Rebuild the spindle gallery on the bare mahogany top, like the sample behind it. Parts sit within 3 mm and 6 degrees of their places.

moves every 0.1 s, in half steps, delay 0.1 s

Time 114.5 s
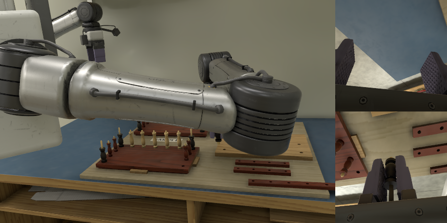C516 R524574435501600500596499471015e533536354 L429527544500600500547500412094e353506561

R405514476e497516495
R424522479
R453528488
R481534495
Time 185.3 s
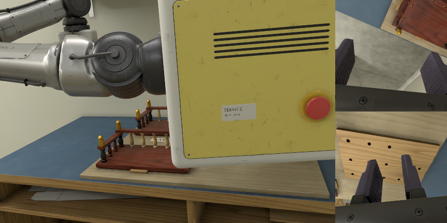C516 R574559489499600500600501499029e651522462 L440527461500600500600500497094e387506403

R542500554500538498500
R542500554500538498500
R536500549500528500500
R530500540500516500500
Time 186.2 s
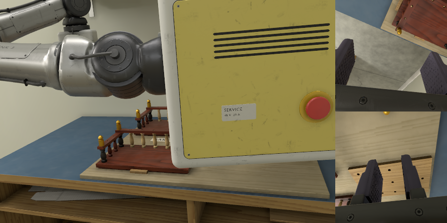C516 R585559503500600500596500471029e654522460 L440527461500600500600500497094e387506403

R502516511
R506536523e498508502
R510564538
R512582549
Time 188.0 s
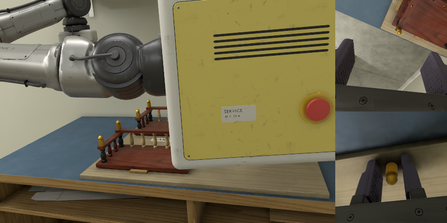C516 R588594514500600500596500471022e649538460 L440527461500600500600500497094e388507403

hold
hold
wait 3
R500486500e502488500
R495474495e502482502
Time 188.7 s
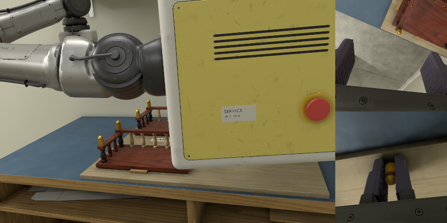C516 R588593514500600500596500471013e649538461 L440527461500600500600500497094e388507403

R477464478e501478504
R457464454e497488506
R438462437e490492509
R427466427e482494513
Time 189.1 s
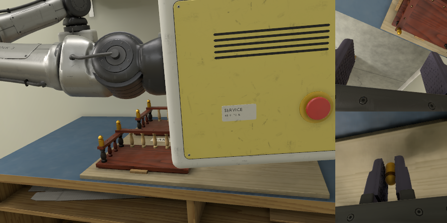C516 R582586507500600500596500470013e649534462 L440527461500600500600500497094e388506403

R422470424e475494518
R422472422
R422474422
R422472422
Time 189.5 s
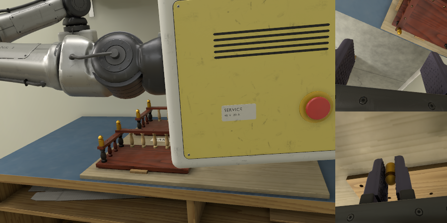C516 R566580491500600500596500471013e642534466 L440527461500600500600500497094e387506403

R422474422
R422476422
R422476422
R420476422
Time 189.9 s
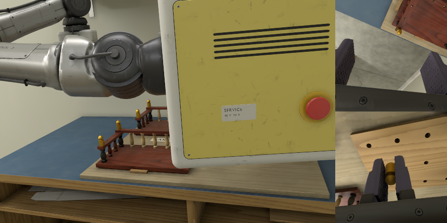C516 R550574475500600500596500470013e629534472 L440527461500600500600500497094e388506403

R420478422e414492528
R422478420
R422478420
R422478422
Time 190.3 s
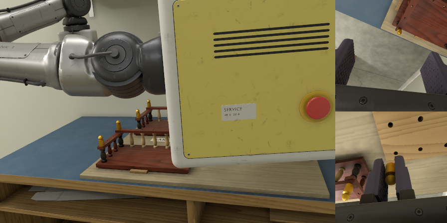C516 R533570458500600500596500471013e610532477 L440527461500600500600500497094e387506403

R420480422
R422482422
R422486420e389472497
R424490422e392458492
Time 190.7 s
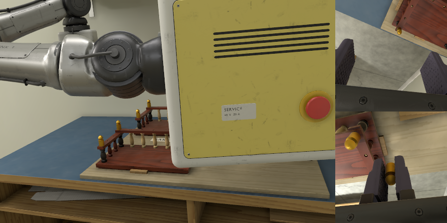C516 R517566442500600500596500470013e586530478 L440527461500600500600500497094e387506403

R438498437e415470490
R455508456
R476522476
R493530493
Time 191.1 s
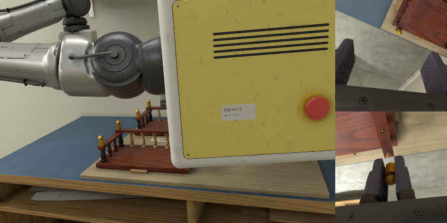C516 R505566430500600500596500471013e572527475 L440527461500600500600500497094e387506403

R500522500
hold
R500500500
hold
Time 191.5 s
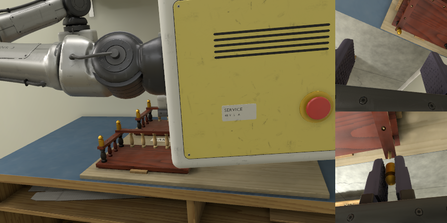C516 R505570429500600500596500471013e572528475 L440527461500600500600500497094e387506403

hold
R499508504
R499514506
R499518504
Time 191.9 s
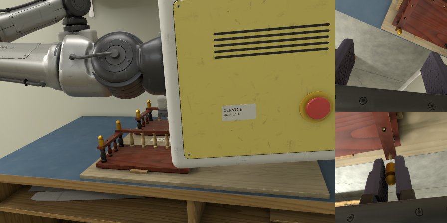C516 R505571430500600500596500471013e572529475 L440527461500600500600500497094e387506403

R500516502
R500516500
R500516500
R500518500
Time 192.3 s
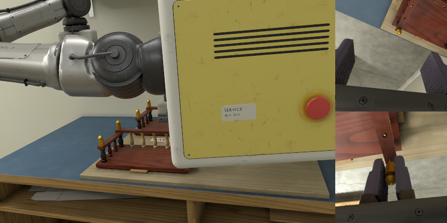C516 R504575430500600500596500471013e573531475 L440527461500600500600500497094e387506403

R500520500
R500514500
hold
hold
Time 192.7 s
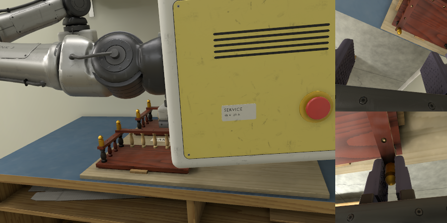C516 R504577430500600500596500471013e573532475 L440527461500600500600500497094e387506403

R500502500500500500510
R500502500500500500508
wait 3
R500500500
R500488500
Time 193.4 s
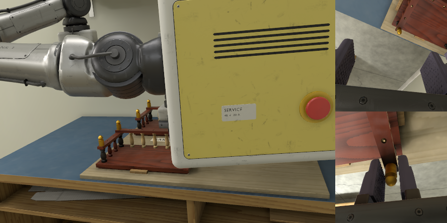C516 R504577430500600500596500471021e573533475 L440527461500600500600500497094e387506403

R500468500
R500440500500500500538
R500412502
R500408500
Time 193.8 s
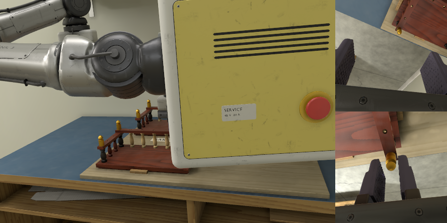C516 R504566430500600500596500470021e572526476 L440527461500600500600500497094e387506403

R500424500e494446501
R500454498e498454502
R500480500e500474500
Re500494500
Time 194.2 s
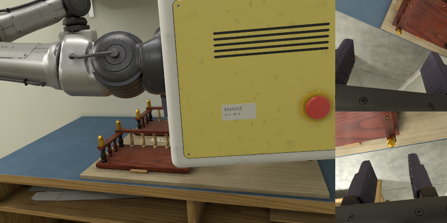C516 R505555430500600500596500471055e572518476 L440527461500600500600500497094e387506403

hold
hold
hold
hold
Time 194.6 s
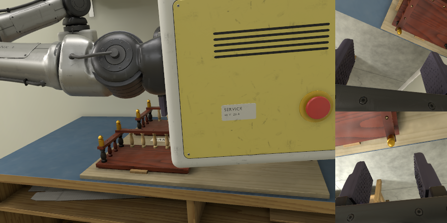C516 R504555430500600500596500471059e572517476 L440527461500600500600500497094e387506403

hold
hold
hold
hold
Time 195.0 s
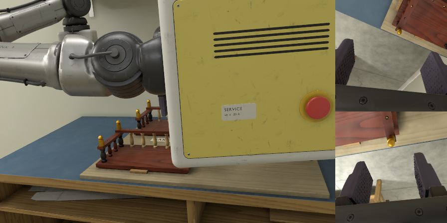C516 R504555430500600500596500471059e572518476 L440527461500600500600500497094e387506403

done
